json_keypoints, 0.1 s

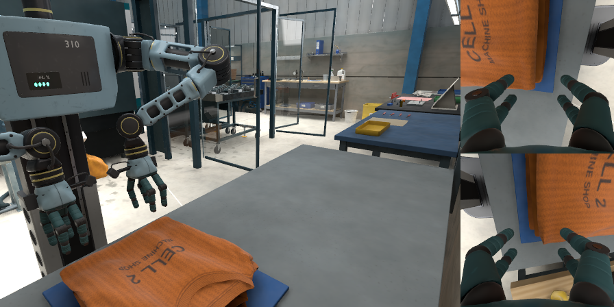R 280 -112 123, 21 0 -98, 98 1 21, 69, tips 19 -43 131, 19 42 131, -19 43 131, -19 -43 131. L 278 103 123, 21 0 -98, -98 -1 -21, 70, tips 19 43 131, 19 -43 131, -19 -43 131, -19 42 131. Base. Camera 900 -274 486, -61 73 -31, 77 64 -2
{"right": {"points": [254.7, -112.5, 240.1, 236.3, -112.4, 113.4, 323.7, -111.7, 132.3], "thumb": [18.5, -43.1, 131.0], "index": [18.6, 42.4, 131.2], "middle": [-18.6, 42.8, 131.3], "ring": [-18.6, -42.5, 131.3]}, "left": {"points": [253.0, 102.8, 240.5, 234.2, 103.1, 113.7, 322.2, 103.6, 132.6], "thumb": [18.6, 43.1, 131.1], "index": [18.6, -43.1, 131.4], "middle": [-18.6, -42.8, 131.3], "ring": [-18.6, 42.5, 131.2]}, "base": [0.0, 0.0, 0.000]}

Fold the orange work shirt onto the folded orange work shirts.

{"right": {"points": [257.9, -109.4, 250.4, 235.4, -113.4, 123.5, 327.3, -105.2, 141.8], "thumb": [18.5, -44.6, 131.0], "index": [18.6, 44.9, 131.2], "middle": [-18.6, 44.3, 131.3], "ring": [-18.6, -45.0, 131.3]}, "left": {"points": [255.4, 106.9, 250.2, 233.3, 106.5, 123.3, 325.2, 107.1, 141.9], "thumb": [18.7, 44.6, 131.1], "index": [18.6, -44.5, 131.4], "middle": [-18.6, -44.3, 131.3], "ring": [-18.6, 44.4, 131.2]}, "base": [0.0, -0.2, 0.000]}
